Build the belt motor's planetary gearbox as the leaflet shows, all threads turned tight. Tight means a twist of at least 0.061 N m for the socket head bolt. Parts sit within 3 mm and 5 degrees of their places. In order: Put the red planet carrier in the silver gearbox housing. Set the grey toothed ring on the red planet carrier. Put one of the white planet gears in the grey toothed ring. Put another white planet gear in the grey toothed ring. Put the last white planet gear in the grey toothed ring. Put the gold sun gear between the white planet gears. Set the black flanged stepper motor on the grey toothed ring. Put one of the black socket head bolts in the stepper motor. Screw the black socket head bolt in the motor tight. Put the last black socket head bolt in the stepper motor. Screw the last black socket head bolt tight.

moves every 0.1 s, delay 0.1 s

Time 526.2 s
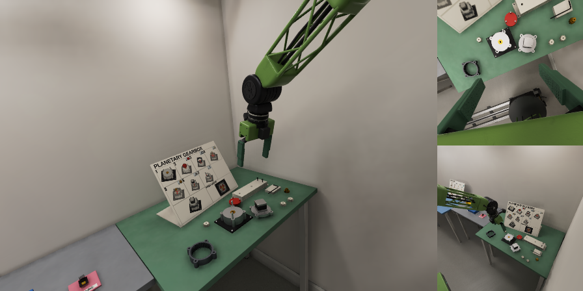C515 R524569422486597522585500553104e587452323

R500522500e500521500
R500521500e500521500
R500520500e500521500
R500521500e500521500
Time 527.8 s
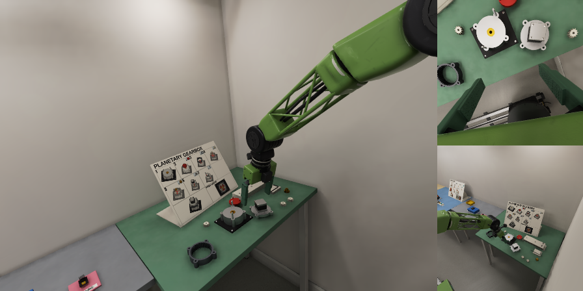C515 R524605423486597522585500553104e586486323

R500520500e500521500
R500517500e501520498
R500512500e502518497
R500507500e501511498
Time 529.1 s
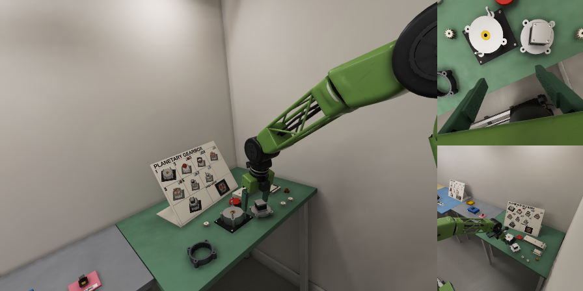C515 R522613430487596524588500548077e584499328

R481502547502511501500
R480502549503512501500
R480503550503512501500
R480504550503512501500
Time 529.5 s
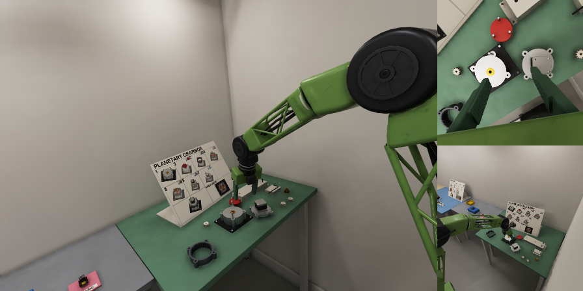C515 R514614450491595528595500532074e575505343

R480506549503512501500
R481508546503512501500
R485514537503509501500
R490519524502506500500
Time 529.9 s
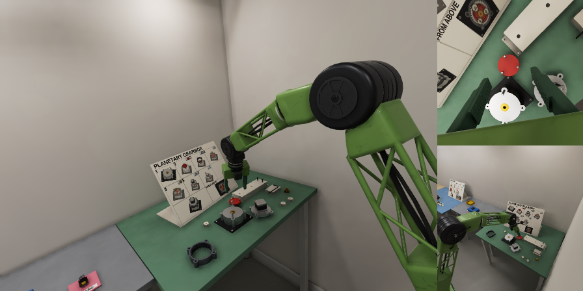C515 R507617468494595532599500517074e568512355

R496520512
R498519504
R500510500
hold
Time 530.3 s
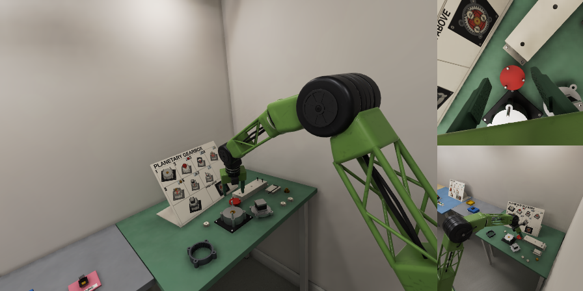C515 R505625473496594534599500513074e563517362

hold
R500500500
R500502500
R500507500
R500513500
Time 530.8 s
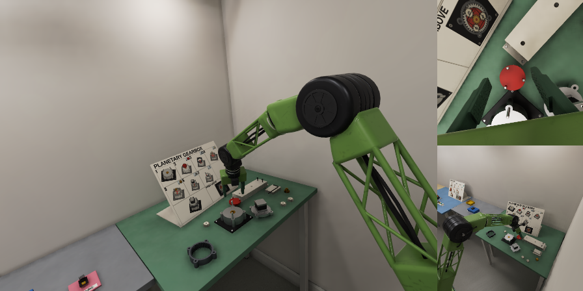C515 R505625472496594534599500514074e563517362

R500517500500501501500
R501517500
R501515500
R500512500
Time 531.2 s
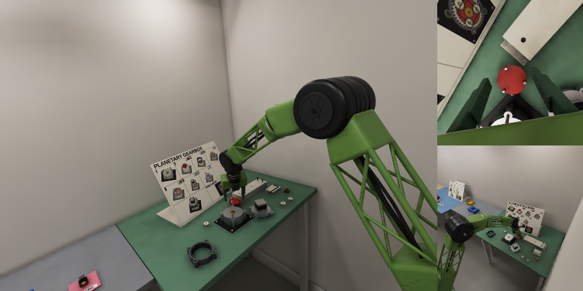C515 R505632473495594534599501513074e562519364

R499507500
R500503500
hold
hold
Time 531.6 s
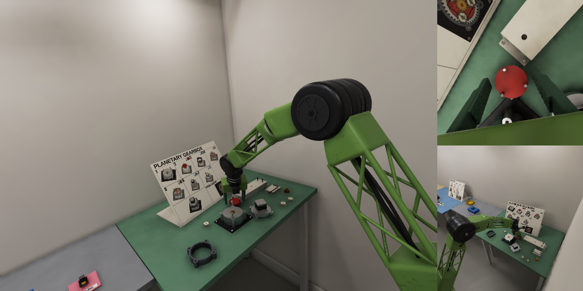C515 R505635473495594534599501513074e561519365

R500500499500500500460
R500500500500500500460
R500500500500500500460
R500500500500500500460
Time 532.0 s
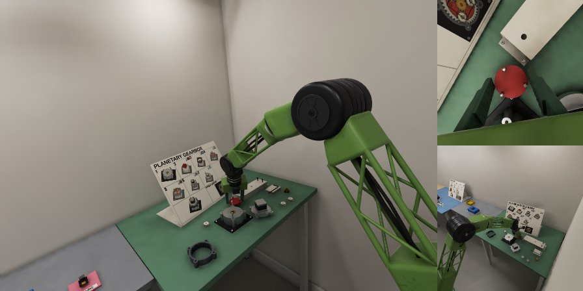C515 R505635473495594534599501513058e561519365

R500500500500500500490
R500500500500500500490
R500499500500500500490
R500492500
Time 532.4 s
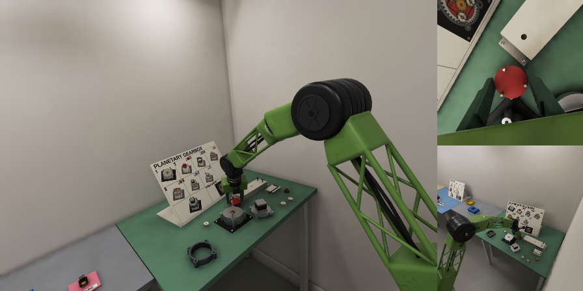C515 R505635473495594534599501513056e561519365

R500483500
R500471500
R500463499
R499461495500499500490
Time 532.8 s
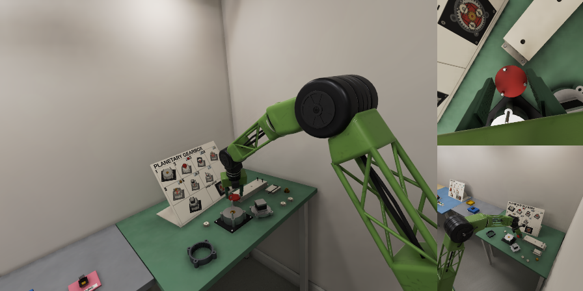C515 R505624472495594534599501513058e564516361

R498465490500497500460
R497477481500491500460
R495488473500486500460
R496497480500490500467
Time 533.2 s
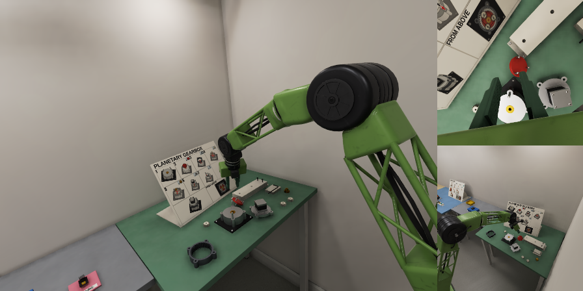C515 R504613465491594533597500525019e567511353

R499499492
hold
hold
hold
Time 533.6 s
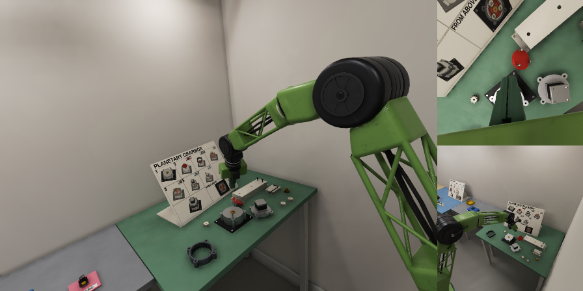C515 R503613463490594533596501528000e568511352

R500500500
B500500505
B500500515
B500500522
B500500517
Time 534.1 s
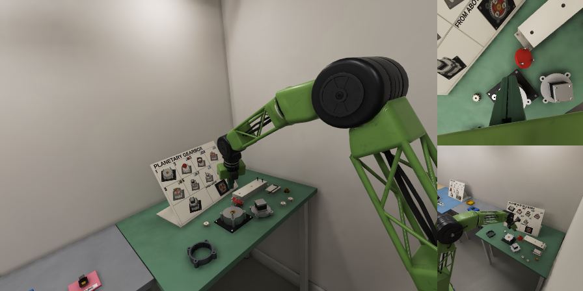C515 R498613459489594532595501530000e565511350

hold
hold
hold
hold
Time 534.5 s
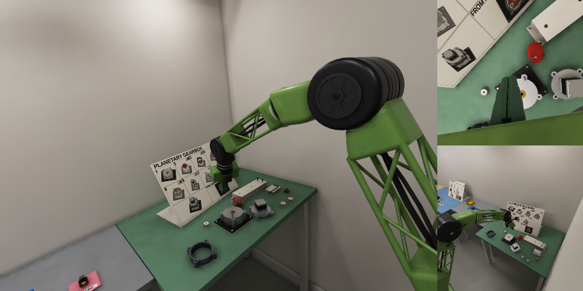C515 R494613457488594532595501532000e564511349

hold
R501491501500500500540
R502483502500501500540
R505487504498506502540
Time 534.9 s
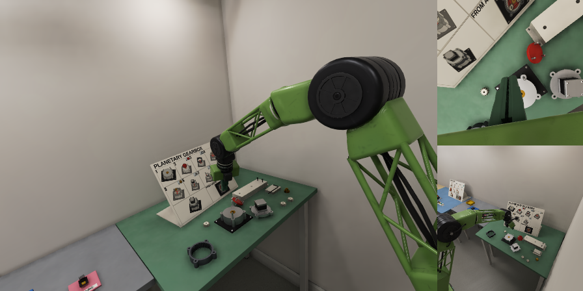C515 R495610457488594532595501532006e564510349

R507497505496512504540
R508502506495515505540
R507503505494517506534
R507505506494518506500
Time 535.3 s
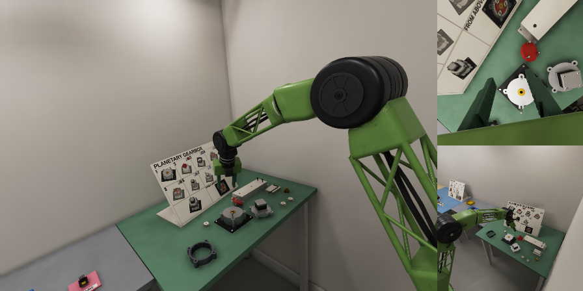C515 R498609459488595529599508514061e566510350

R508506507494518506500
R509506507494517506500
R509507507495517506500
R508506507495517506500
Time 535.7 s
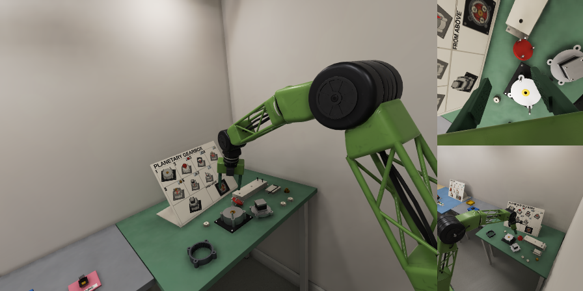C515 R502612462486596523597518484074e567512354

R508507507494517506500
R509507508494517506500
R509506507494518506500
R509506507494518506500
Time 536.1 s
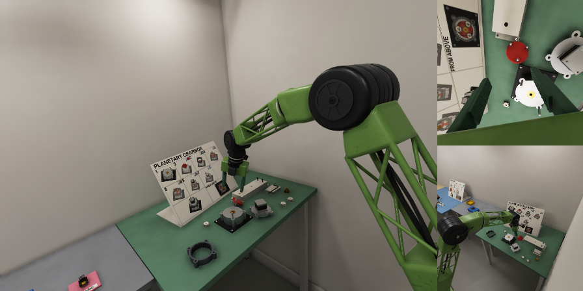C515 R505614466483597519587524457074e569514358

R508507507494517506500
R508506507495517506500
R508507507495517506500
R506507506494517506500
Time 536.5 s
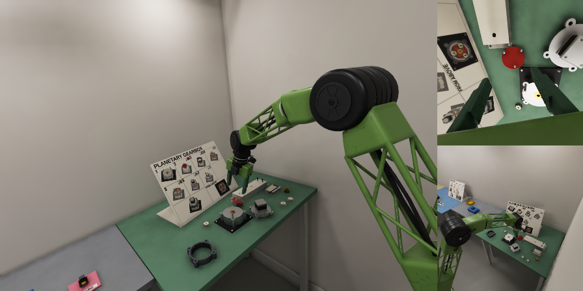C515 R509617468479596516571527435074e571515362

R505507506494517506500
R506510506496513504500
R507514506497509503500
R504518504
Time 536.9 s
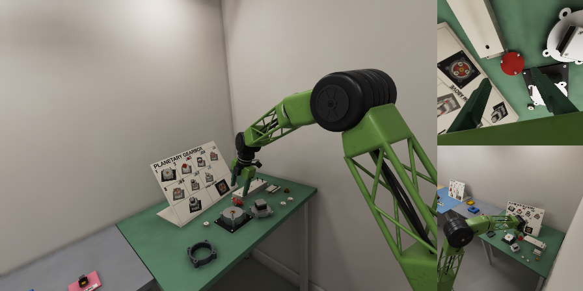C515 R511622471475596514555526420074e572516365

R502518501
R500512500
hold
hold
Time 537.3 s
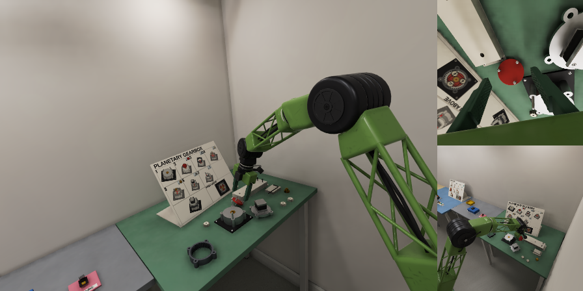C515 R512627471475596514554526420074e572517367

hold
R498507501
R497513502500501500500
R496517502
R495515502
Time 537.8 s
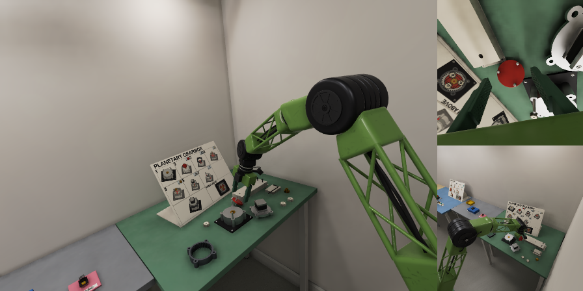C515 R511631472475596514553526419074e570519369

R495515502
R497513502
R498507501
hold
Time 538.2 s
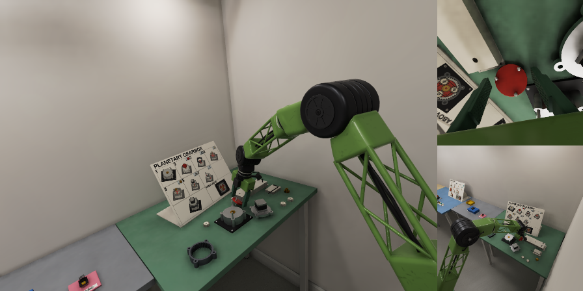C515 R509636473475596514553526419074e569521372

hold
hold
R500500500500500500460
R500500500500500500460
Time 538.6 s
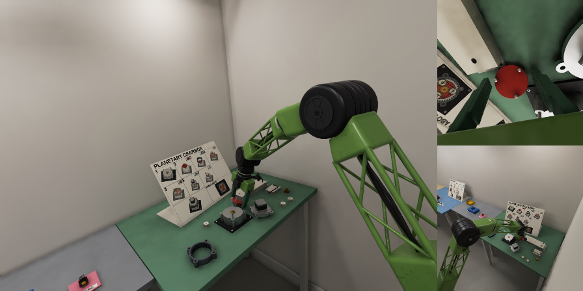C515 R509636473475596514553526419074e569521372

R500500500500500500460
R500500500500500500460
R500500500500500500490
R500500500500500500490
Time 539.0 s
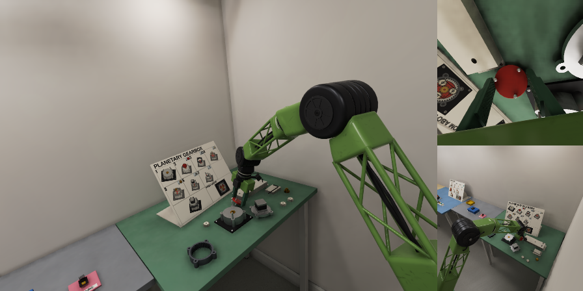C515 R509636473475596514553526419056e568521372

R500499500500500500490
R500491500
R500480500
R501468500
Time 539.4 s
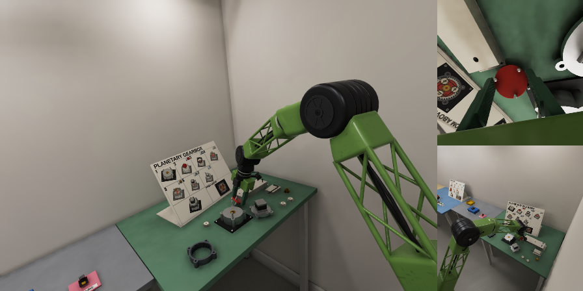C515 R509632473475596514553526419056e569520370

R500461499
R499459495501499499500
R497463491502498497500
R497477487504495492500
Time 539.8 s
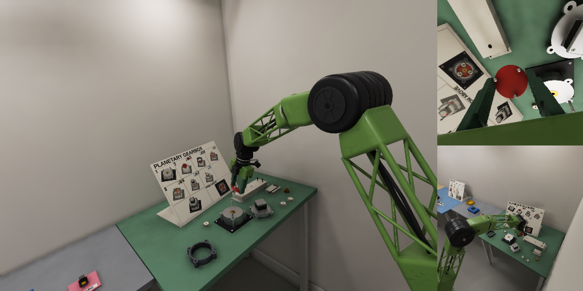C515 R509616471477596515555526421056e571516364

R497489483506492488500
R496497480507491486500
R495499478507491485500
R494499476507490484500
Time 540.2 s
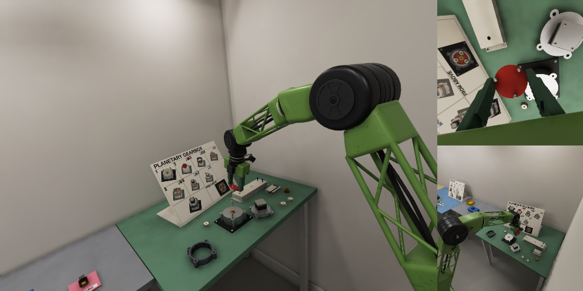C515 R507613463493597523569521431056e567512355

R494499476507490485500
R495499476507490485500
R495500477507491485500
R495500478507491485500
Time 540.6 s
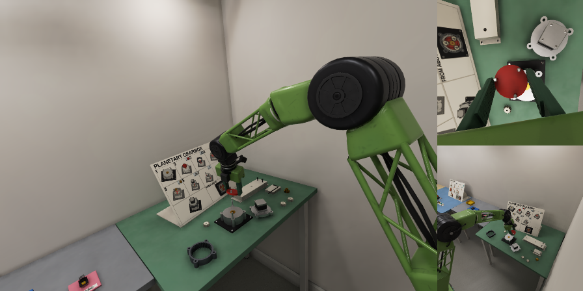C515 R505613454509595532581512442056e564510349

R496502481507491486500
R496509484505493490500
R496515488502496494500
R498519494501499497500
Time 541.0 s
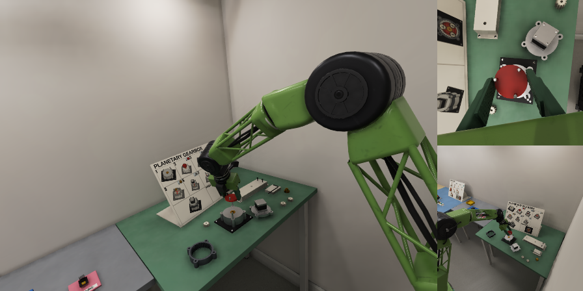C515 R503616446521589541588501453056e559510342

R499519497
R500512499
R500503500
hold
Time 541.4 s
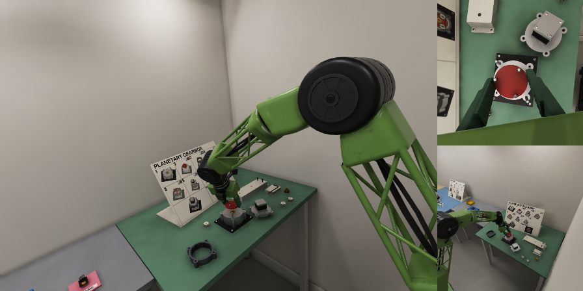C515 R503622445522588542588500453056e557511343

hold
R500500500
R500502500500501500500
R501504500500502500500
R501505500500502500500
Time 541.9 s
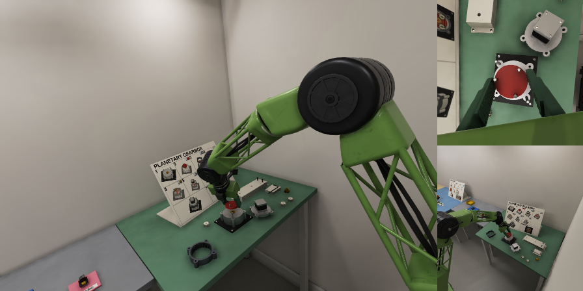C515 R503623445522588541587501451056e556511344

R500505499500502500500
R500506499
R500506500
R500505500
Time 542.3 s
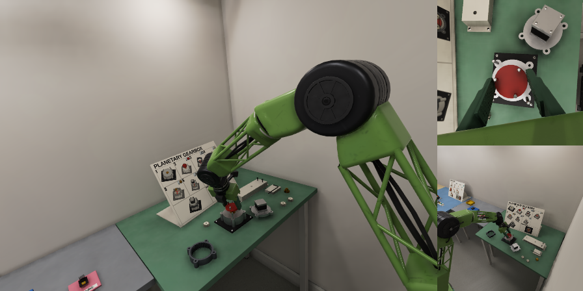C515 R503625445523588541586501450056e556511344

R500506500
R500506500
R500505500
R500505500
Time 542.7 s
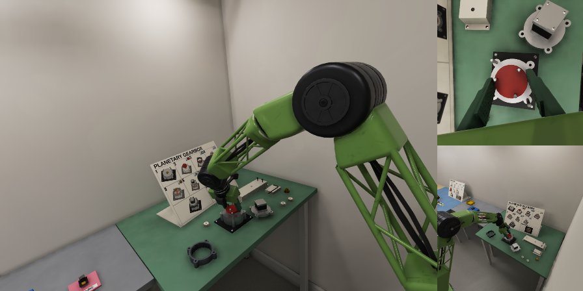C515 R503627445523588541586500450056e555512345

R500505500
R500505500
R500505500
hold
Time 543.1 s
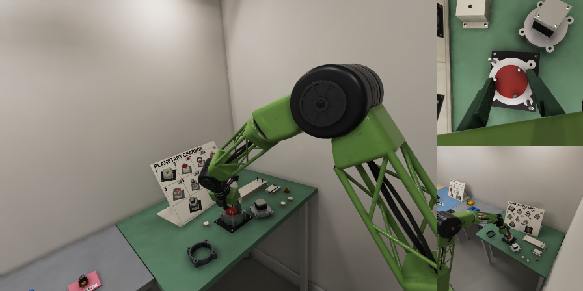C515 R503629445523588541586501450056e554513346

hold
R500501500499500500510
R500499500
hold
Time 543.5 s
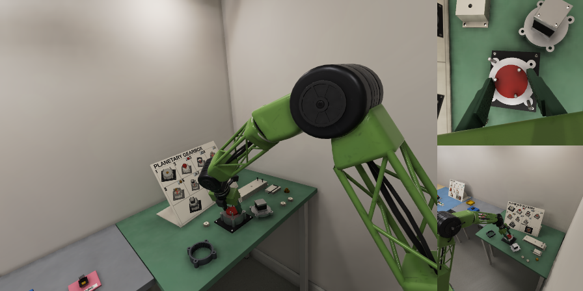C515 R502629445523588541586501450063e554513346

R501499500
R500494500
R500488500
R500481500
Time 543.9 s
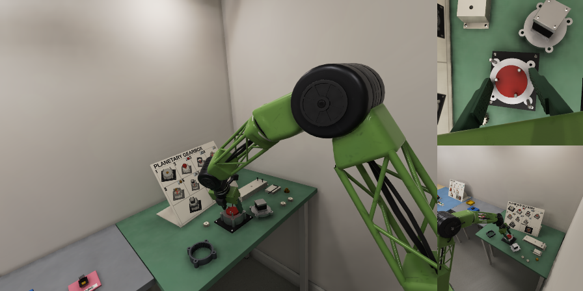C515 R503627445523589540586500450066e554512346

R500478500
R500480500
R500486500
R500492500
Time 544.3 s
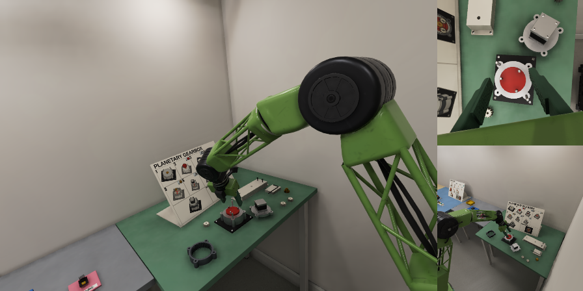C515 R503619445523589540586500450066e557510343

hold
hold
hold
B500500505
B500500519
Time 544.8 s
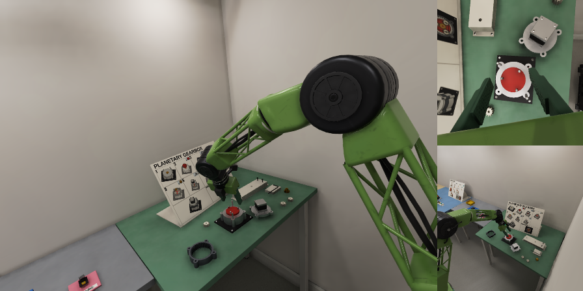C515 R503618445523589540586500450066e557510342

B500500537
B500500547
B500500544
B500500530
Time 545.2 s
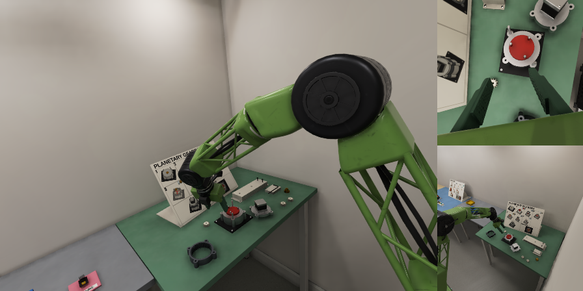C515 R482618429518588543592500461066e549510334

hold
R501500500500500500500
hold
R500500500
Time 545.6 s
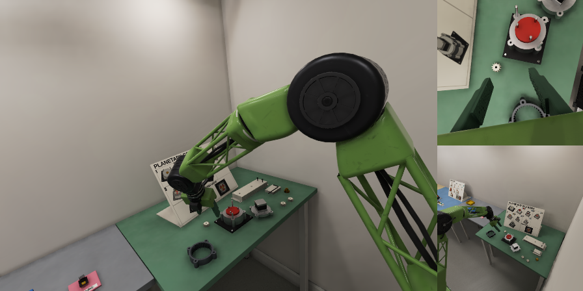C515 R479618426517588544593500463066e548510333

hold
hold
hold
R499500497500497500538
R498500493499494500500
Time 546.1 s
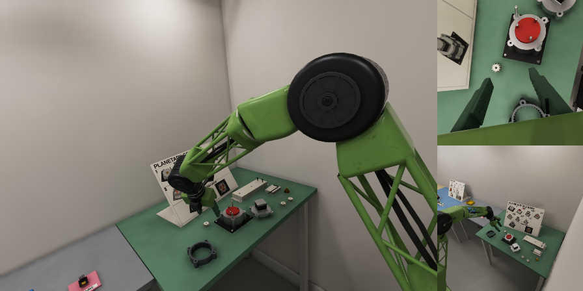C515 R479618426517588544593500463066e548510333

R496500488498490500500
R494501485497486500500
R494500482497484500500
R494501480497483500500
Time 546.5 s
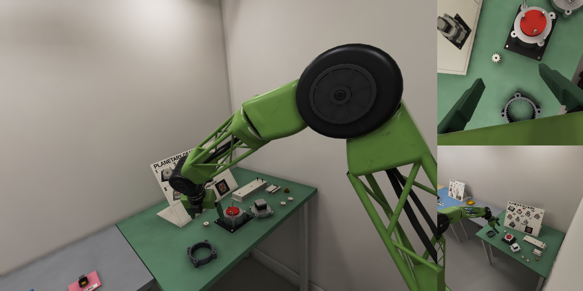C515 R477618420509590543598499482104e551508329

R494502480497482500500
R494504480497482500500
R494505480497482500500
R494507479497482500500
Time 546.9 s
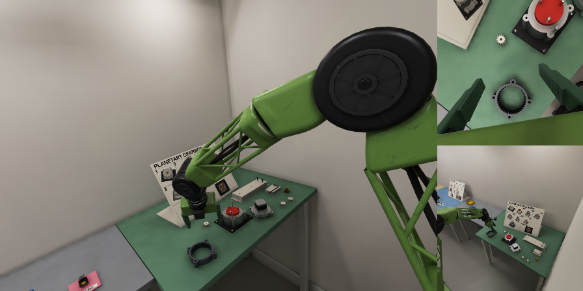C515 R474619411498592540600498509104e555505324

R494509479497482500500
R494510479497483500500
R494510480497484500500
R495509482497485500500
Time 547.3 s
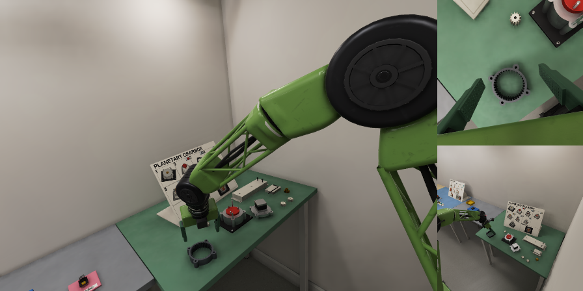C515 R471624402488593535594499534104e557504321

R497507486497488500500
R498505491498493500500
R498503496499497500500
hold
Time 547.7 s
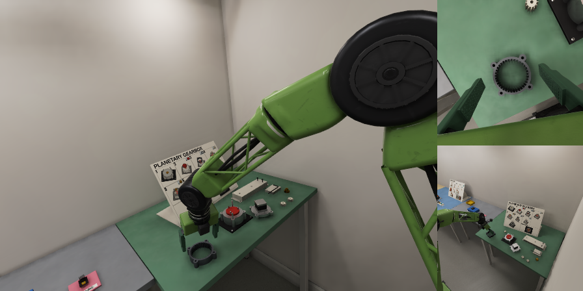C515 R470626398484594531589500545104e558503321

hold
hold
R501507500
R501515500500499500500
R500520500
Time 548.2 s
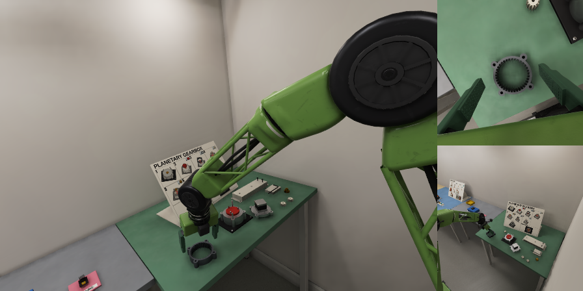C515 R470627398484594531589500545104e557503321

R500519500500500500500
R500517500
R500515500
R500509500
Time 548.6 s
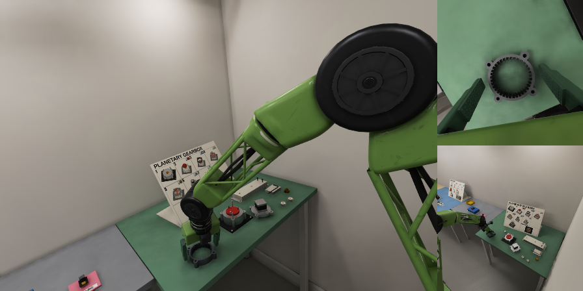C515 R470635398484594530589500546104e554505324

hold
hold
hold
R500499500500500500460
R500500500500500500460
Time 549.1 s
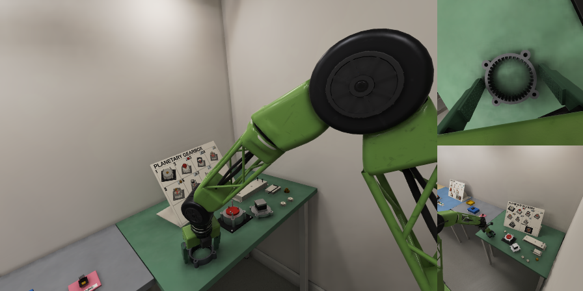C515 R470637398484594530589500546104e553506325

R500500500500500500460
R500500500500500500460
R500500500500500500460
R500500500500500500490
